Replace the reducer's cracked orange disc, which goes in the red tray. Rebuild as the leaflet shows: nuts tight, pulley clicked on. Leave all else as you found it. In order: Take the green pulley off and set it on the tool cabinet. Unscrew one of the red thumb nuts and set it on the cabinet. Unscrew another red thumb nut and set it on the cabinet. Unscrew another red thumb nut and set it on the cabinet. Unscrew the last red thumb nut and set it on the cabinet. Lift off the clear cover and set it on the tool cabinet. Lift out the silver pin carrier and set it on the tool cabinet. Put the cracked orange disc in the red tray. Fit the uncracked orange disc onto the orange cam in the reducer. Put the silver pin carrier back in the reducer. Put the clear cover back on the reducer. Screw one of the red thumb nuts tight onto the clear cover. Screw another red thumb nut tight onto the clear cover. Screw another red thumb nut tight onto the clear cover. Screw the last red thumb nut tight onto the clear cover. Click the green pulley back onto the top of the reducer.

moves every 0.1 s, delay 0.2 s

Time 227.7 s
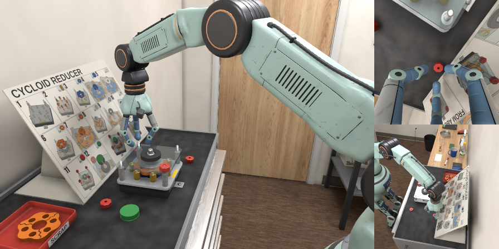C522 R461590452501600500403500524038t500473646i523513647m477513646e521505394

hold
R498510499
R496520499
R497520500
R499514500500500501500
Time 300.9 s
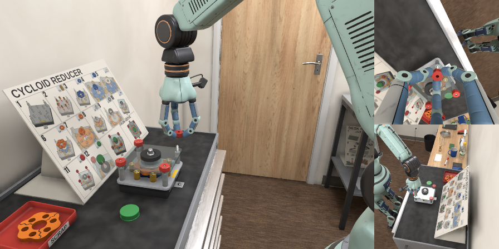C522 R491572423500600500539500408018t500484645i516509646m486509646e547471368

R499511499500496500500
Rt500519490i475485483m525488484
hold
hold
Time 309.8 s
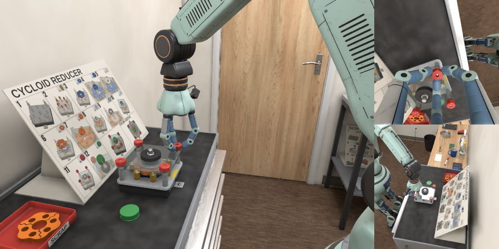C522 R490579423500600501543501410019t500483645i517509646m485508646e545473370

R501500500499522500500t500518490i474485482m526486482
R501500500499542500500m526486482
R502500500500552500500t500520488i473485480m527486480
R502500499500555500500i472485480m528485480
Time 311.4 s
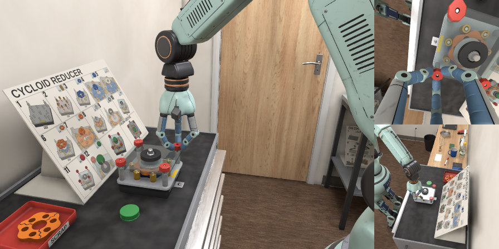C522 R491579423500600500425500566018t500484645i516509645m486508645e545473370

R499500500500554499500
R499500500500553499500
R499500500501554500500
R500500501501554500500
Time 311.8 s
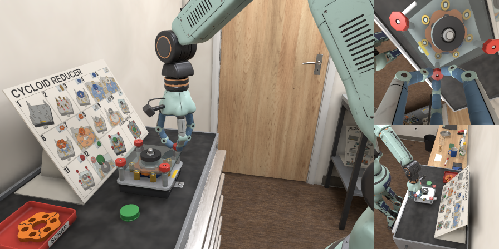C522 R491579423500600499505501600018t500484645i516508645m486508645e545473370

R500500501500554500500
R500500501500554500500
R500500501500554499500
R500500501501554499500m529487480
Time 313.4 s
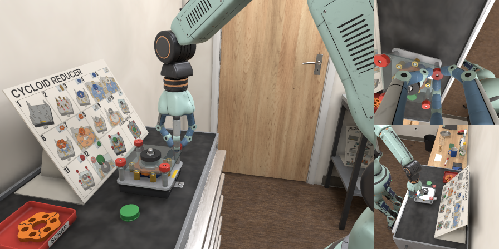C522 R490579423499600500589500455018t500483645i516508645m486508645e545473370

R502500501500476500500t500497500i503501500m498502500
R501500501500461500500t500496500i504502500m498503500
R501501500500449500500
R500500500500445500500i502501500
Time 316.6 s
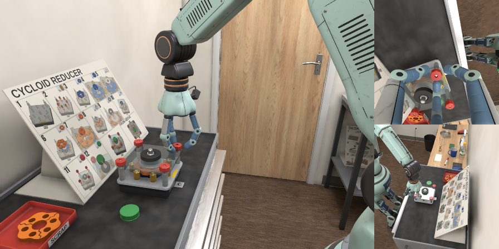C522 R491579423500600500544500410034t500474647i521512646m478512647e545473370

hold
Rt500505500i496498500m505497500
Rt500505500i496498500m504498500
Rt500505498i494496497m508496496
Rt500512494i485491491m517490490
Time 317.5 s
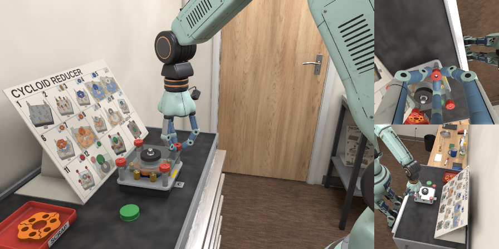C522 R491580423500600500530500405020t500482646i515508645m485510646e545473370

R500499501501553499500t500519490i478488486m524485484
R500499500500553500500t500521488i475486483m527483480
R501499500500553500500i474485481m527482479
R501499501500554500500t500522488i474486482
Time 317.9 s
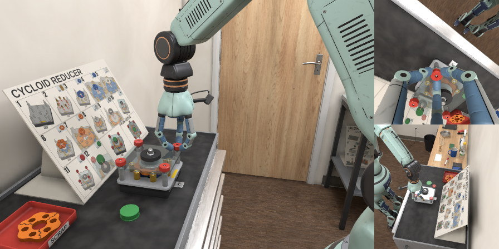C522 R491580423500600500454500411019t500482645i514508645m485509646e544473370

R500498500501554500500
R501498500501555499500
R501499500500554500500
R501499500500553500500
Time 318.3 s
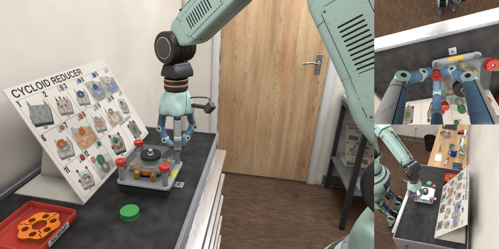C522 R491580423500600500404500473018t500483645i514509645m485509646e544473370

R501498500500554500500
R501499500500553500500
R501499500500554500500
R501499500500555499500
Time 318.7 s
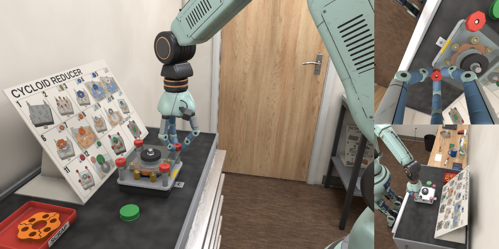C522 R491580423500600500409500541018t500483645i514509645m485509646e545473370

R500499500500554499500
R500499500501553500500
R501499500501553500500
R501499500500554500500
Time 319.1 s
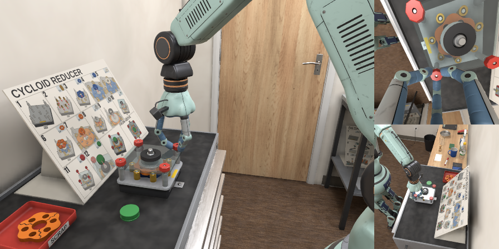C522 R491580423500600500476500597018t500482645i514509645m485509646e544473370

R500499500500555500500
R500499500500554500500
R500499499501554500500
R500499500501554500500
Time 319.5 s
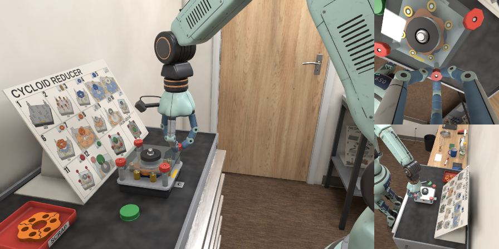C522 R491580423500600500545500589018t500483645i514509645m485509646e544473370

R500499500500554500500
R500499500500553500500
R500499500500555499500
R500499500500554499500
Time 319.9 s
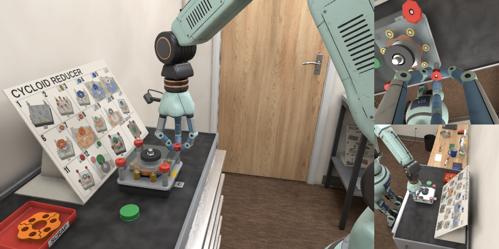C522 R491580423500600500596500529018t500483645i514509645m485509646e544473370

R500499500501551500500
R500499500501532500500
hold
Rt500519489i478486485m524482482
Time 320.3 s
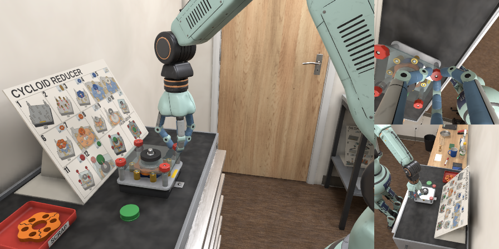C522 R491580423500600500589500454018t500483645i514509645m485509646e544473370

R500499500500500500500t500514492i484490490m519485487
Rt500511495i487492493m514489491
R500499500500499500500t500504498i495497498m505497497
R500499500500496500500t500499500i500501500m500501500
R500499500500487500500t500498500i502502500m498502500
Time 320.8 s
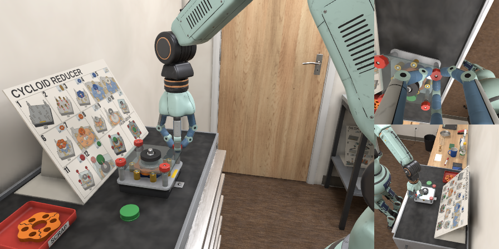C522 R491580423500600500589500454020t500481646i515509645m484509646e545473370

R500499500500476500500t500497500i503502500m497502500
R500500500500463500500
R500500500499453500500
R500500500499449500500t500499500i502500500m498501500
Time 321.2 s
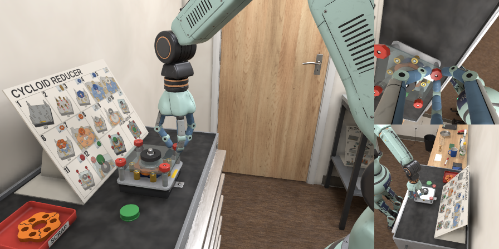C522 R491579423500600500599500487027t500478646i517511645m481511646e545473370

R500500500500447500500t500498500i503501500m498501500
R500501500500445500500t500498501i503501501
R500500500499446500500t500498501i503501501
R500500500499447500500t500498501
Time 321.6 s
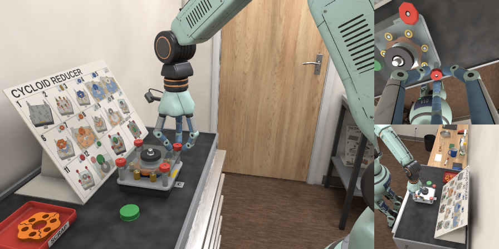C522 R491580423500600500579500561031t500477646i520512645m479512646e544473370

R500500500499447500500m499501500
R500500500500446501500
R500500500500447501500
R500500500499447500500
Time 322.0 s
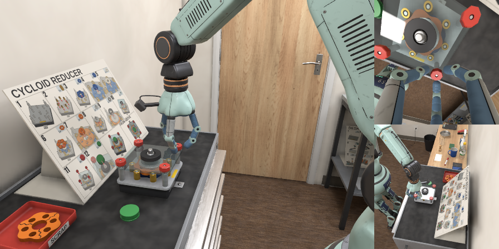C522 R491580423500600500502500600034t500475647i521512646m478513646e545473370

R500500500499446500500
R500500500500446500500
R500500500500446500500
R500500500500447500500
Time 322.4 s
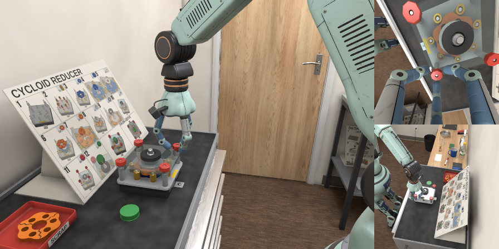C522 R491580423500600500429500570034t500475647i521512646m478513646e545473370

R500500500500451500500
R500500500500469500500
R500500500500489500500
hold
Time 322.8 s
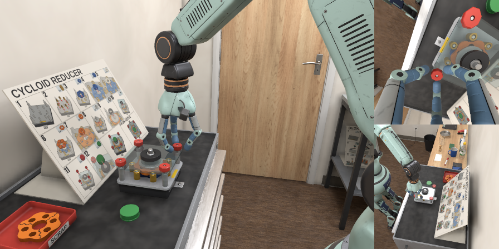C522 R491580423500600500402500520034t500475647i521512646m478513646e545473370

hold
Rt500505500i497498501m503498501
hold
Rt500505500i496498500m504498500
Rt500504500i495497500m505497500
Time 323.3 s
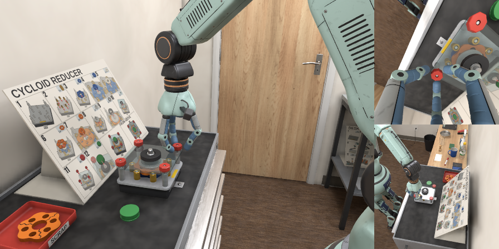C522 R491580423500600500402500520029t500478647i520511647m480512647e545473370

Rt500504499i495497498m505497498
Rt500511495i486492493m514492493
Rt500517491i478487486m521488487
Rt500515492i480489488m518489489
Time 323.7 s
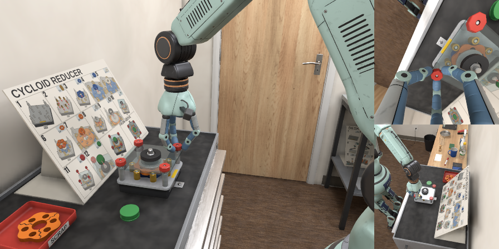C522 R491580423500600500402500521020t500483646i516509646m484509646e545473370

R500499500500511500500i480489488m518489489
R500499500500531500500t500515492i479489487m519489488
R500499500500546500500m519488488
R500498500500551500500t500516492i477488486m520487487
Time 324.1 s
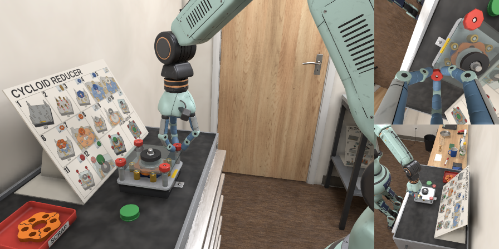C522 R491580423500600500408500540019t500483645i516508646m485509646e544473370

R500498501500551500500t500519490i474486483m523486484
R500499501500551500500t500521488i472485480m526484481
R500499500500552499500t500522487i471485479m527484480
R500498500501550499500
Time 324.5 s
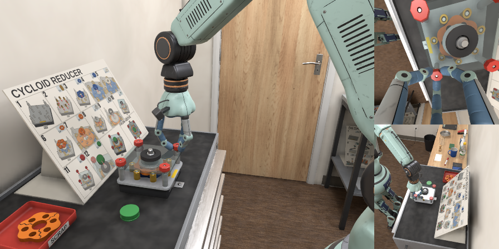C522 R491580423500600499471500596018t500483646i516508646m485509645e544473370

R500498500501550500500
R501498500501551500500
R501498500500551500500
R501499500500550500500
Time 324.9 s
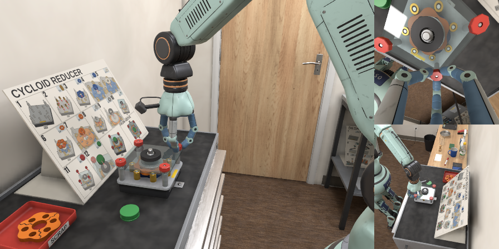C522 R491580423500600500544500590018t500484645i516507646m485509645e544473370

R501498500501551500500
R501498500501551499500
R501499500500551499500
R501499500500552500500
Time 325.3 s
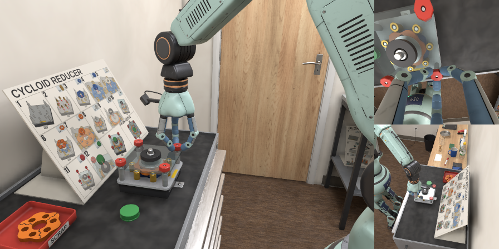C522 R491580423500600500590500544018t500484645i516507646m485509645e544473370

R501498500501552500500i470487479m527483480
R501498500501551500500
R500499500500539500500
R500499500500519500500
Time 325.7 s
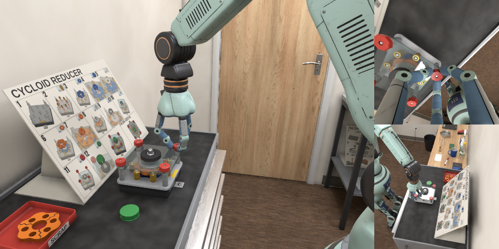C522 R491580423500600500595500469018t500484645i516507646m486510645e544473370

Ri469488479m524480480
hold
Rm522478481
Rt500512494i483494491m513489492
R500498500t500501500i499500500m501500500
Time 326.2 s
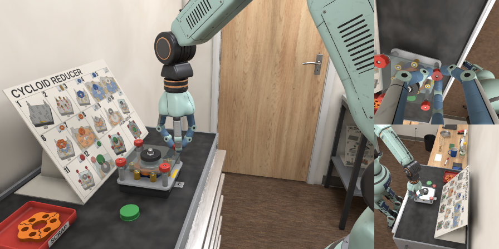C522 R491580423500600500589500454019t500483645i517507646m487512645e544473370

Rt500498500i502501500m498501500
Rt500496500i503502500m496502500
R501499500t500489500i508506500m490504500
Rt500482500i512509500m483506500
Rt500487501m487504501
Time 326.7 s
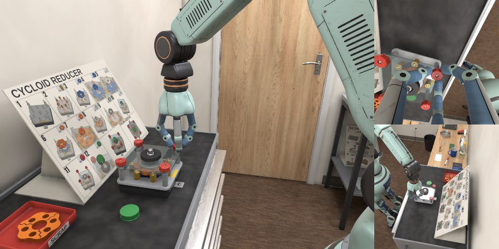C522 R491579423500600500589500454028t500478646i521509646m483514646e545473370

Ri506505500
hold
hold
hold
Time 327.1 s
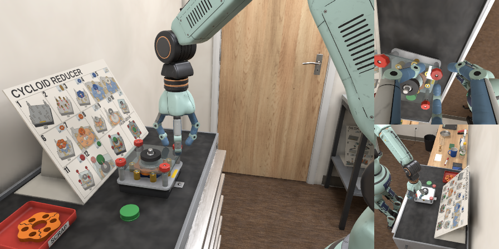C522 R491579423500600500589500454054t500465647i531517646m470518647e545473370

hold
R500499500
hold
R500496500500494500500
R500490500500484500500
R499485499500472500500
R498481497500462500500
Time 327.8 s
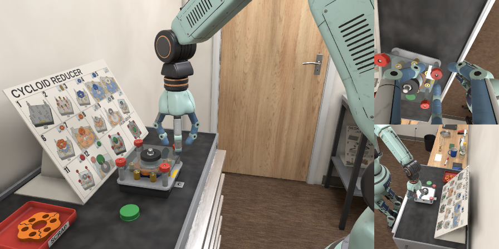C522 R491578423500600500592500460054t500465647i531517646m470518647e545472369

R495483492499456500500
R491489485499453500500
R488494480500453500500
R486497477500453500500
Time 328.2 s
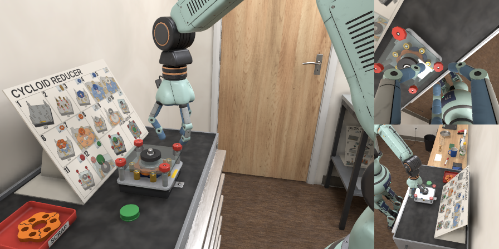C522 R489571419500600500597500526054t500465647i531517646m470518647e547471366

R486499476499452500500
R487499477499452500500
R487500477499452500500
R486502477499452501500
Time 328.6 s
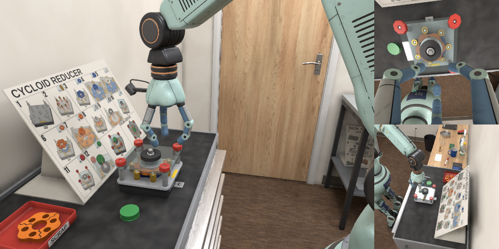C522 R483570410501600500563500578054t500465647i531517646m470518647e546470362

R486505477499453501500
R487507478499453500500
R487508478499452500500
R487509478499452500500
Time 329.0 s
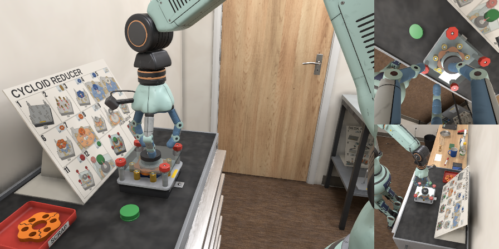C522 R477571400500600500496500600054t500465647i531517646m470518647e544470360

R488509478499453500500
R488509479499454501500
R489510482499458501500
R492512486500462500500
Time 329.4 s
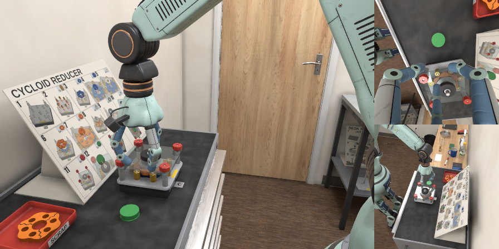C522 R471575389500600500425500566054t500465647i531517646m470518647e541471358

R493516488500461500500
R494520489499456500500
R494523489499453500500
R494523490499454501500
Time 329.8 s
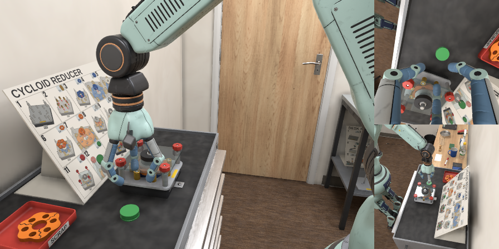C522 R468582384501600500401501511054t500465647i531517646m470518647e536474357

R495520491499461501500
R497514494500471500500
R498509496500481500500
hold
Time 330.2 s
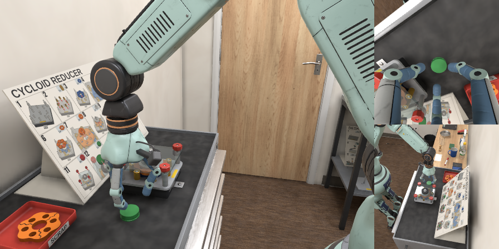C522 R466590380500600499409500459054t500465647i531517646m470518647e532476357

hold
hold
hold
hold
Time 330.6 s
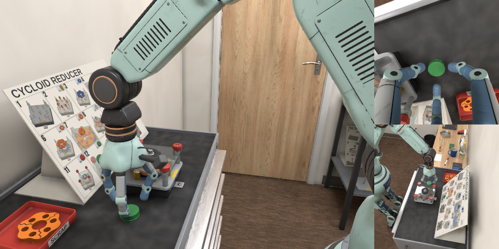C522 R465592379500600500414500449054t500465647i531517646m470518647e531477357

R501509500
R501517500501499500500
R501516500
R500511500500500501500
R501506500
